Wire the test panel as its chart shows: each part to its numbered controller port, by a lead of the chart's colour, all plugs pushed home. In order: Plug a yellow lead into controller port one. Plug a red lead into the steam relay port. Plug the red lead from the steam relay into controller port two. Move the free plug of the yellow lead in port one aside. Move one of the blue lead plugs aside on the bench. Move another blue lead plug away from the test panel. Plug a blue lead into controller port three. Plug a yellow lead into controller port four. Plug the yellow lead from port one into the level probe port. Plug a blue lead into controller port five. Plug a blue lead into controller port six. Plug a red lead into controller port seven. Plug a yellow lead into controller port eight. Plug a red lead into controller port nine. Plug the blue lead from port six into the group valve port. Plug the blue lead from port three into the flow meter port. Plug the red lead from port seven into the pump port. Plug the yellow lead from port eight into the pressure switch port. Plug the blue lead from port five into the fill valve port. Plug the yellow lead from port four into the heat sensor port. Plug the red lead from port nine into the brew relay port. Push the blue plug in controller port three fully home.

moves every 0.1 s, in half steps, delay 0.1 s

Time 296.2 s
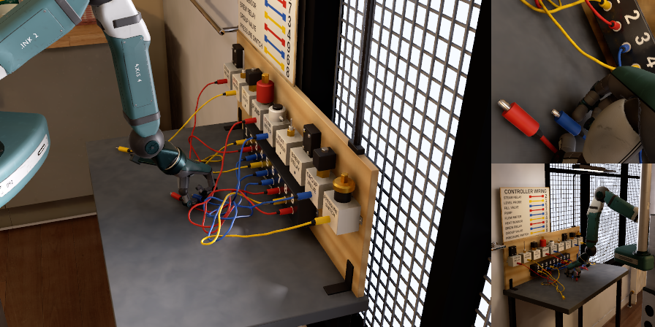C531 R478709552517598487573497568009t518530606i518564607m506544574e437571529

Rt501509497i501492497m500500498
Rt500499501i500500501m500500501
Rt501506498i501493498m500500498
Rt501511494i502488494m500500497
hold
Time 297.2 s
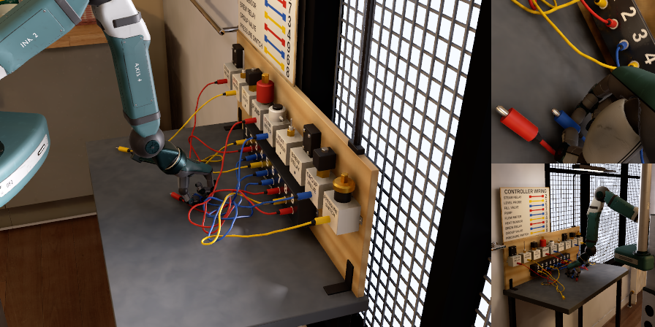C531 R478709553512599491578496562000t518536605i518558607m506544567e437571529

R506504521554572525500t500500499i500498499
R505504519558570517500t500499500i500499499m500501499
R501506517561566512500i500500499m500500502
R501506514563558505500t500499501m500500503
R499508511563550498500m500500504
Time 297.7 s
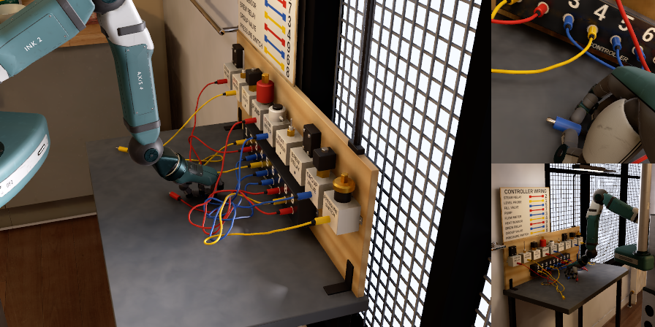C531 R479709560502593537600496504002t518534605i518559607m506544566e439575530

R498506507550536495500i500500501m500500504
R500506503526518497500
R501504502m500500502
Rm500500502
hold
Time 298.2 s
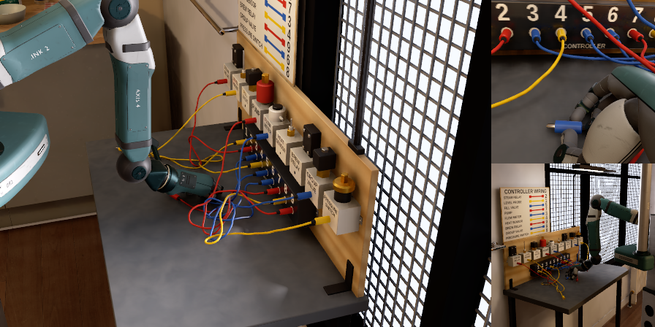C531 R479709562513579560598497482003t518534606i518560608m506544570e442583532

Rm500500502
Rt500504499i501495498m500500501
Rt501511495i502489494m500500499
Rt501517491i503483490m500500497
Rt502518490i503482489m500500497
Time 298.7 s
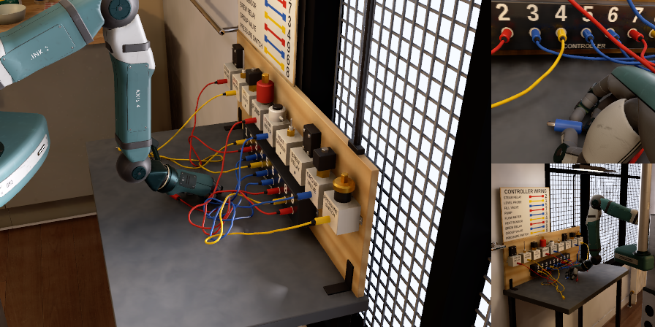C531 R479709562514579560598497482000t518535605i519558607m506543571e442583532

Rm500500497
Rt502518489m500500497
Rm500500497
Rm500500497
R500500500
R500494500
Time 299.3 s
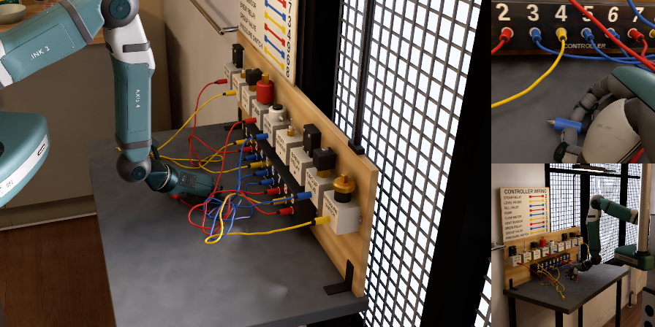C531 R479709562514579560598497482000t519536606i519558607m506543565e442583532

R497488503500498500500m500501498
R491480508
R483476511500496500500
R477472519499492498500
R478476518
